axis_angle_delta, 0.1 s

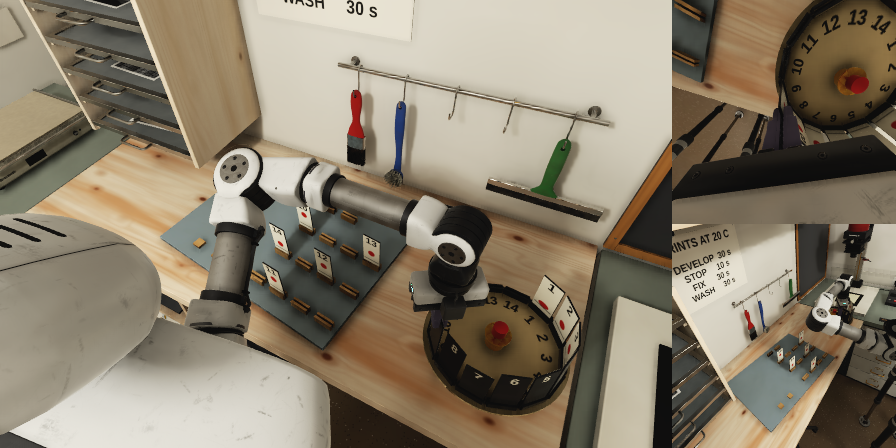R 513 -283 186, 0 0 -100, 38 -93 0, 2. Base. Camera 119 -261 844, 63 25 -74, 31 -95 -5

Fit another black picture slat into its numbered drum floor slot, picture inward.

position: 0.0 0.0 -0.6; rotation: 0.70 0.68 -0.22 0.1; gripper: 0.0
base: 0.0 0.0 0.0
